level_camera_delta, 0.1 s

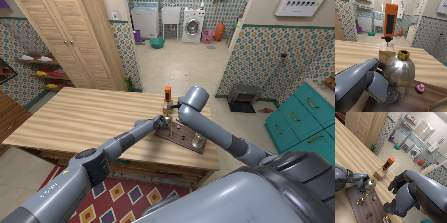R 72 469 401, -1 100 0, -4 0 100, 34, tips 16 22 123, 26 72 124, 6 72 124, -13 40 67. L -10 710 495, 69 73 0, 7 -7 -99, 24, tips 21 -19 124, 26 -74 125, 6 -44 69, -13 -42 61. Base. Camera 738, 0 75 66, 100 0 0

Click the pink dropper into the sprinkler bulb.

R502548523499501500501t500500500i500500500m500500500r500500500 L497514497498500502485t497492498i500507499m500500500r500500499 B500500500
